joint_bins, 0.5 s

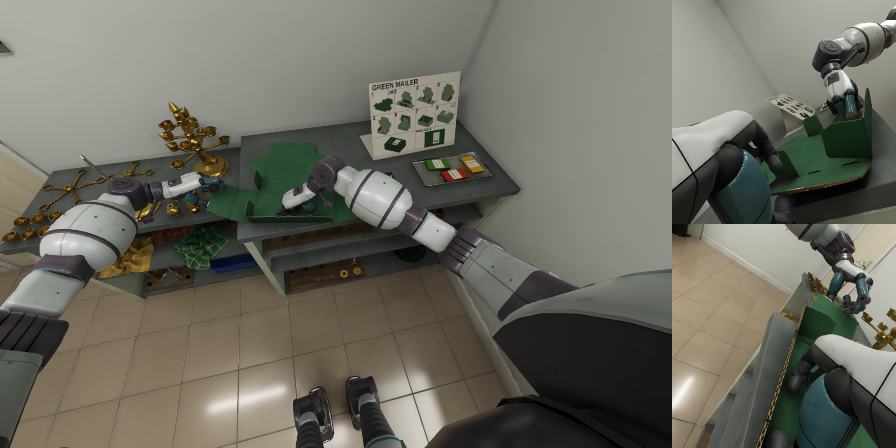R joints 49 26 -47 92 62 -65 -37, 657 -2 3, 4 1 -100, 25 97 2, 34, tips 27 18 133, 25 91 135, 8 54 93. L joints 57 41 -44 58 130 -64 -92, 781 267 64, 16 -55 -82, -26 78 -57, 16, tips 24 -33 133, 26 -84 135, 9 -54 93. Torso joints 530. Base. Camera 142 -17 694, 54 -13 -83, -24 -97 0

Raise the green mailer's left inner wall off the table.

128 128 128 128 128 128 128 101 128 127 128 128 128 127 128 128 128 151 156 85 219 46 187 209 33 128 128 129 128 128 128 128 128 128 128 128 128 128
